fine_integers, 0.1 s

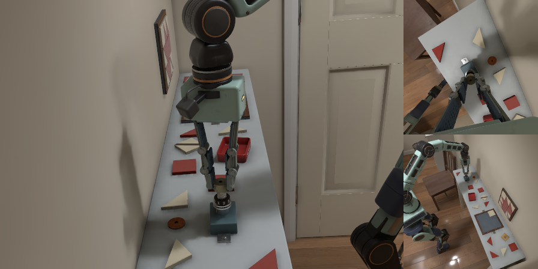R 650 88 103, 0 1 -100, 85 -52 0, 23. Base. Camera 840 725 518, -22 -87 -44, -95 29 -8
64979,8814,10330,-27364,-15299,-67,2320,0,0,0

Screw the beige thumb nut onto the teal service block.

65062,8544,10130,-29228,-11489,35,3343,-2,11,-1
